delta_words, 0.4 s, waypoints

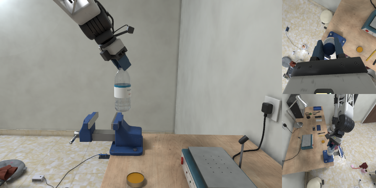R -69 40 747, 49 79 37, 61 0 -80, 31. Camera 376, 0 20 98, 100 -1 0

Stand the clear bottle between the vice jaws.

R left 74 down 11 near 13 ccw 2 close 31
